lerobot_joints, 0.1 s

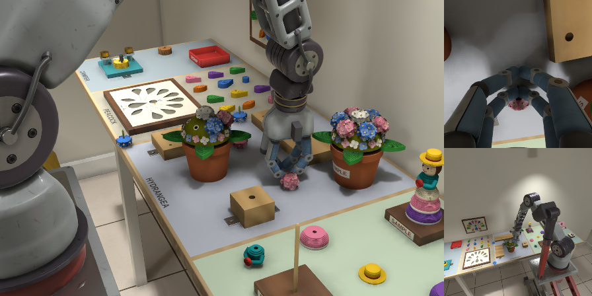R joints -21 48 108 19 21 13, 763 228 25, 2 14 -99, 99 -17 0, 0, tips 18 -4 147, 18 8 147, -18 6 146, -18 -5 145. Torso joints 449. Base. Camera 304 -577 585, 33 81 -48, 92 -39 -4
{"j1.pos": -21.5, "j2.pos": 48.2, "j3.pos": 108.1, "j4.pos": 19.4, "j5.pos": 20.9, "j6.pos": 13.3, "grip.pos": 0, "thumb_x.pos": 18.1, "thumb_y.pos": -4.4, "thumb_z.pos": 146.9, "index_x.pos": 18.4, "index_y.pos": 7.9, "index_z.pos": 146.9, "middle_x.pos": -18.4, "middle_y.pos": 5.6, "middle_z.pos": 145.5, "ring_x.pos": -18.4, "ring_y.pos": -5.3, "ring_z.pos": 145.3, "t1.pos": 449.0, "forward.pos": 0.0, "left.pos": 0.0, "turn_left.pos": 0.0}

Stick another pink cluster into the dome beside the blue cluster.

{"j1.pos": -21.8, "j2.pos": 48.7, "j3.pos": 107.7, "j4.pos": 19.7, "j5.pos": 20.6, "j6.pos": 13.4, "grip.pos": 0, "thumb_x.pos": 18.1, "thumb_y.pos": -1.6, "thumb_z.pos": 145.5, "index_x.pos": 18.4, "index_y.pos": 2.5, "index_z.pos": 144.3, "middle_x.pos": -18.4, "middle_y.pos": 4.6, "middle_z.pos": 144.9, "ring_x.pos": -18.4, "ring_y.pos": -5.3, "ring_z.pos": 144.3, "t1.pos": 449.0, "forward.pos": -0.1, "left.pos": 0.1, "turn_left.pos": 0.0}
